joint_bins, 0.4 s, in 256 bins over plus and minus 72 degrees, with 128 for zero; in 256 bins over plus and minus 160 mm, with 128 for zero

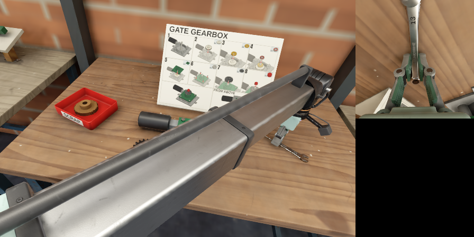R joints 10 86 241 241 0 -86 84, 975 -164 15, 0 0 -100, -100 6 0, 12. Torso joints 682. Base. Camera 384 -172 512, 59 44 -68, 64 -76 6

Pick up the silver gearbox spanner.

128 130 128 128 128 126 107 0 128 128 128 128
